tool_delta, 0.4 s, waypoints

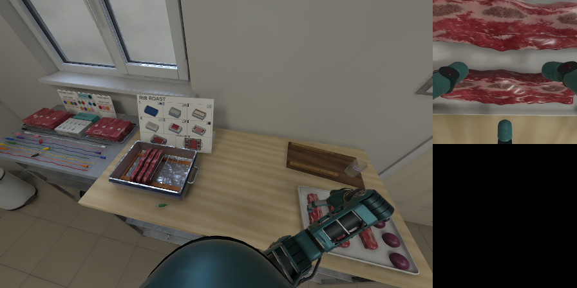R 434 651 225, -12 99 3, -66 -6 -75, 90, tips 0 -53 152, 46 27 152, -46 27 153. Base. Head 0 47. Camera 699, 0 73 68, 100 0 0

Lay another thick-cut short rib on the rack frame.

R502499524500500500501t500500500i500500500m500500500 B500500500
